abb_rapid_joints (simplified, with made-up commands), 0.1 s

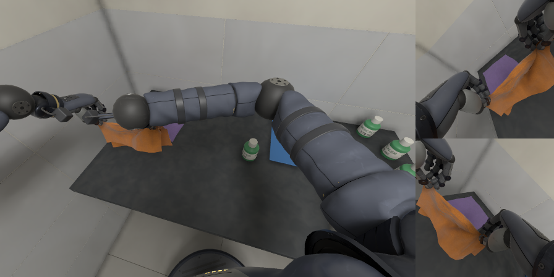R joints 83 8 -87 99 37 -99 93, 552 50 204, 17 -4 -98, 97 -14 17, 0, tips 16 41 123, 21 56 125, 4 57 125, -13 52 122, -27 55 109. L joints 80 57 -80 97 79 -45 6, 620 222 204, 15 -8 -98, -81 57 -17, 0, tips 16 -41 123, 21 -56 124, 5 -56 124, -12 -53 122, -27 -54 109. Torso joints 699. Base. Head -15 50. Camera 124 -20 606, 62 -17 -77, -26 -97 0
T_ROB_R: MoveAbsJ [83.2,8.2,-86.6,99.0,36.7,-99.3,92.7], v10, fine, tool0;
T_ROB_R: g_MoveTo 0.1;
T_ROB_R: Set_thumb [15.9,41.3,122.6];
T_ROB_R: Set_index [20.9,55.8,125.0];
T_ROB_R: Set_middle [4.1,57.1,124.9];
T_ROB_R: Set_ring [-12.6,52.0,122.0];
T_ROB_R: Set_little [-27.4,54.5,109.2];
T_ROB_L: MoveAbsJ [80.1,57.1,-80.3,97.1,79.2,-45.4,6.4], v10, fine, tool0;
T_ROB_L: g_MoveTo 0.0;
T_ROB_L: Set_thumb [16.3,-41.0,122.6];
T_ROB_L: Set_index [20.9,-56.2,124.5];
T_ROB_L: Set_middle [4.6,-55.8,124.2];
T_ROB_L: Set_ring [-12.2,-52.7,121.6];
T_ROB_L: Set_little [-27.1,-54.5,109.4];
Set_torso [699.3];
Set_base [0.0,0.0,0.0];
Set_head [-15.1,50.0];

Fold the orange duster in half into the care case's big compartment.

T_ROB_R: MoveAbsJ [84.6,12.7,-85.4,101.3,37.8,-96.1,87.7], v200, fine, tool0;
T_ROB_R: g_MoveTo 0.0;
T_ROB_R: Set_thumb [16.5,48.5,120.4];
T_ROB_R: Set_index [20.5,49.6,122.9];
T_ROB_R: Set_middle [4.2,54.8,123.9];
T_ROB_R: Set_ring [-12.6,52.0,122.1];
T_ROB_R: Set_little [-27.3,54.5,109.3];
T_ROB_L: MoveAbsJ [81.8,55.3,-80.2,99.1,73.6,-47.8,14.6], v150, fine, tool0;
T_ROB_L: Set_thumb [16.2,-48.4,119.8];
T_ROB_L: Set_index [20.4,-51.8,122.9];
T_ROB_L: Set_middle [4.7,-54.6,123.7];
T_ROB_L: Set_ring [-12.2,-53.4,121.6];
T_ROB_L: Set_little [-27.2,-54.4,109.4];
